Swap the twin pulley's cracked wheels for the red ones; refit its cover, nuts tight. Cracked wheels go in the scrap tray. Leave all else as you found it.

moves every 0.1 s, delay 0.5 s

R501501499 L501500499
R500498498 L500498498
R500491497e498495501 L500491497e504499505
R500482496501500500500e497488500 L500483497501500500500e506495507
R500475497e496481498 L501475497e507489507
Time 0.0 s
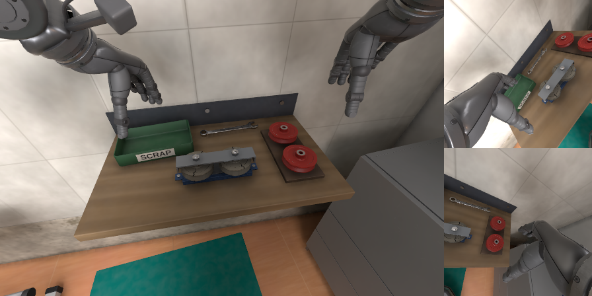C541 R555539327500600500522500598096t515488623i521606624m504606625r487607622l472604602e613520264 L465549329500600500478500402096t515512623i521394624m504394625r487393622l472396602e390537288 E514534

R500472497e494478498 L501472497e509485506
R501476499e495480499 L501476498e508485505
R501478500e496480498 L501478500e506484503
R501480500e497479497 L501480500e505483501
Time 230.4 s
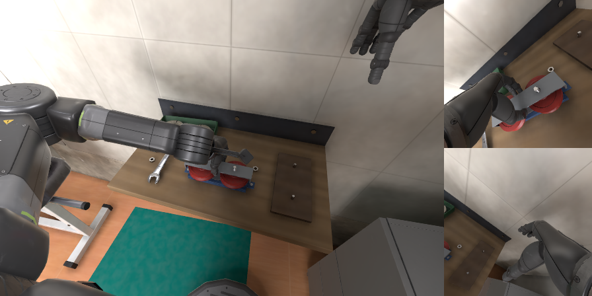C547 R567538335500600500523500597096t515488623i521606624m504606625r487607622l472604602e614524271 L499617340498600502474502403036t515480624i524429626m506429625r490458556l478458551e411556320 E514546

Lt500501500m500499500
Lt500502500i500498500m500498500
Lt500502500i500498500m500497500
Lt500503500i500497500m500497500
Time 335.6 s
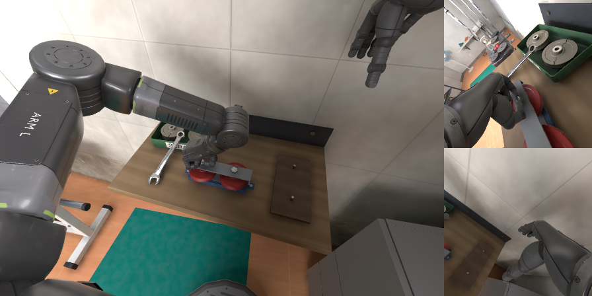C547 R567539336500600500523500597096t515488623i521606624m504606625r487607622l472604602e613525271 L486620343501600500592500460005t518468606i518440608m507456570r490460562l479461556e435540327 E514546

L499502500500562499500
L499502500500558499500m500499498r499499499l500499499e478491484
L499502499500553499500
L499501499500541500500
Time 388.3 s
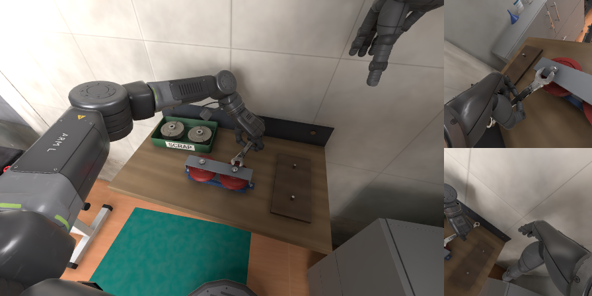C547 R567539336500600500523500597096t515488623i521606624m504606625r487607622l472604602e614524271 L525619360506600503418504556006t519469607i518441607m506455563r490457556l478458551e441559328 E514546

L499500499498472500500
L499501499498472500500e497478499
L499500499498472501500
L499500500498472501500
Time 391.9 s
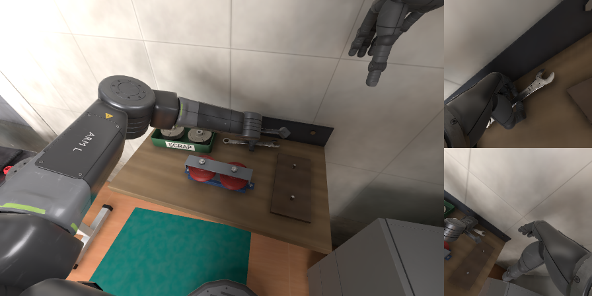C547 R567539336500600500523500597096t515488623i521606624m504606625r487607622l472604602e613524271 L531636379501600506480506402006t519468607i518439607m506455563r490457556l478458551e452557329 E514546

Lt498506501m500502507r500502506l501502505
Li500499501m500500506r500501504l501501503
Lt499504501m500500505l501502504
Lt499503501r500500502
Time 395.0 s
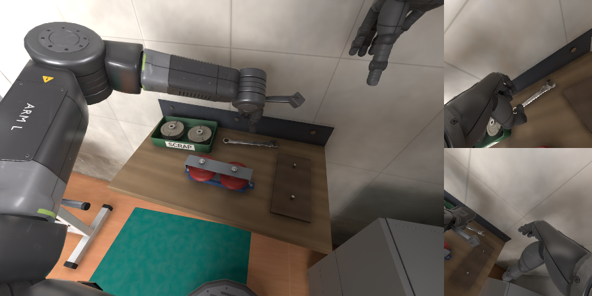C547 R567538336500600500523500597096t515488623i521606624m504606625r487607622l472604602e613524271 L527601367501600505479506402014t517474607i517433608m506457574r490460566l479461560e441536326 E514546

done
